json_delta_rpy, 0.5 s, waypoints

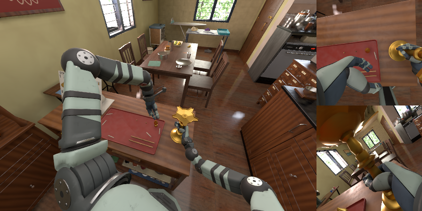R 524 161 955, 17 98 -2, 98 -17 2, 0, tips 12 40 102, 17 43 106, 4 37 103, -10 38 102. L 439 259 1050, -39 -70 -60, -30 -51 80, 45, tips 13 -11 105, 20 -68 105, 5 -68 105, -8 -34 55. Base. Head 33 46. Camera 123 45 1547, 58 37 -72, 54 -84 0

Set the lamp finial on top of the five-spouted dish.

{"right": {"position": {"x": 0.1, "y": -0.4, "z": 0.0}, "thumb": {"thumb_x": 2.4, "thumb_y": 13.4, "thumb_z": -6.8}, "index": {"index_x": -1.3, "index_y": -14.7, "index_z": -6.8}, "middle": {"middle_x": -0.3, "middle_y": -2.1, "middle_z": -1.3}, "ring": {"ring_x": 0.0, "ring_y": -0.1, "ring_z": 0.0}}, "left": {"position": {"x": -18.2, "y": 43.3, "z": -11.5}, "rotation": {"roll": 23.8, "pitch": -7.1, "yaw": -36.1}, "grip": 0.56, "thumb": {"thumb_x": 0.1, "thumb_y": -0.1, "thumb_z": 0.0}, "index": {"index_x": 0.0, "index_y": -0.2, "index_z": 0.0}, "middle": {"middle_x": 0.0, "middle_y": -0.1, "middle_z": 0.0}, "ring": {"ring_x": 0.0, "ring_y": -0.1, "ring_z": -0.7}}, "base": {"forward": -0.1, "left": 0.2, "turn_left": 0.0}}
